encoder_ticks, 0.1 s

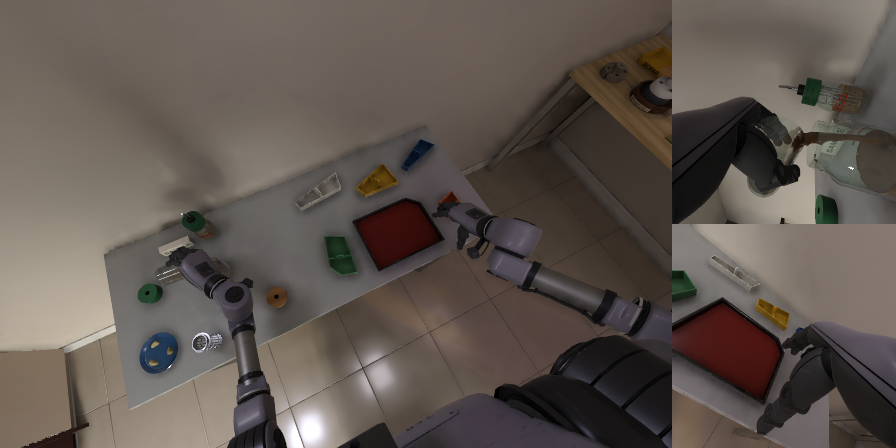R joints -45 57 117 12 -32 46, 315 -443 147, 0 0 -100, 100 0 0, 96, tips 15 -12 123, 26 105 124, 5 106 125, -16 106 122, -40 102 103. L joints 1 -4 68 -109 -34 73, 545 291 133, 40 71 -58, -86 9 -50, 34, tips 15 -19 123, 22 -65 124, 5 -72 125, -13 -77 121, -33 -71 109. Torso joints 668. Base. Camera 210 -24 895, 33 -15 -93, -43 -90 0
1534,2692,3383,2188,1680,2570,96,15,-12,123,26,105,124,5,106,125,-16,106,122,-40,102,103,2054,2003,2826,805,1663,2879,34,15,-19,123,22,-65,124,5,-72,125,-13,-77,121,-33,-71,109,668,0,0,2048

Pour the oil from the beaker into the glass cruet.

1534,2692,3383,2188,1680,2569,96,15,-12,123,26,105,124,5,106,125,-16,106,122,-40,102,103,2058,2000,2813,762,1644,2876,19,18,-54,112,20,-47,118,5,-62,122,-14,-73,121,-33,-68,109,668,0,0,2048
